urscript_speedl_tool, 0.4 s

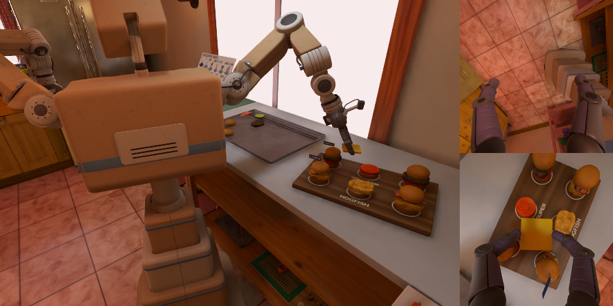R 382 425 773, 46 88 -13, -28 0 -96, 51, tips 0 -34 146, 0 34 146. L -706 362 994, 0 100 0, 97 0 26, 126, tips 0 75 146, 0 -74 147. Base. Camera 572, -3 49 87, 100 5 0

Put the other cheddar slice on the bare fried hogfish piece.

speedl(in_tool([0.014, 0.150, 0.106, -0.32, -0.01, 0.58]), a=5) # right
rq_move(181) # right
set_thumb([0.000, 0.000, 0.000]) # right
set_index([0.000, 0.000, 0.000]) # right
speedl(in_tool([0.000, 0.000, 0.000, 0.00, 0.00, 0.00]), a=5) # left
rq_move(0) # left
set_thumb([0.000, 0.000, 0.000]) # left
set_index([0.000, 0.000, 0.000]) # left
set_base([0.000, 0.000, 0.000])
